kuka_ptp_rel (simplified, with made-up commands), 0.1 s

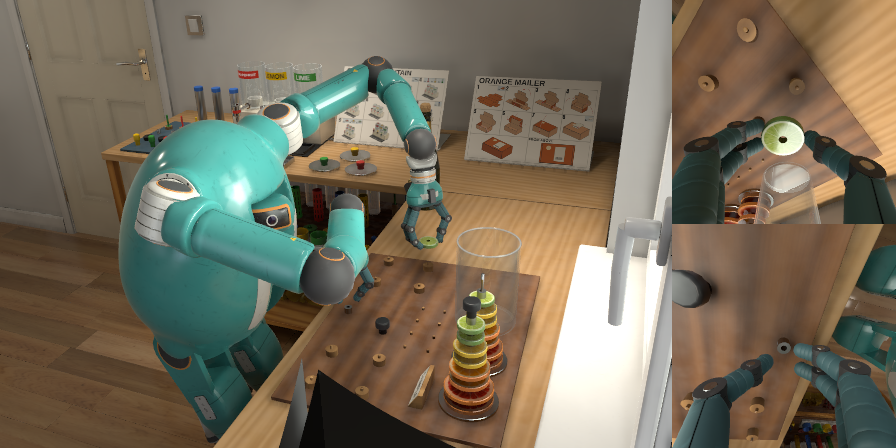R joints 88 27 -80 118 -102 78 95, 265 60 58, -9 15 -98, -97 -24 6, 22, tips 0 -20 145, 12 19 146, -12 19 146. L joints 97 87 -94 125 91 -60 -78, 402 260 116, 11 -12 -99, 73 68 0, 42, tips 0 30 145, 12 -29 146, -12 -29 147. Torso joints 467. Base. Camera 743 -1146 880, -34 83 -44, 93 35 -6

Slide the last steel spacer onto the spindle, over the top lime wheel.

R: PTP_REL {A1 0.03, A2 -0.01, A3 0.02, A4 0.03, A5 -0.01, A6 0.03, A7 0.05}
R: GRIP(21.7)
L: PTP_REL {A1 3.24, A2 -2.14, A3 0.01, A4 -1.07, A5 2.19, A6 -1.49, A7 1.37}
L: GRIP(26.8)
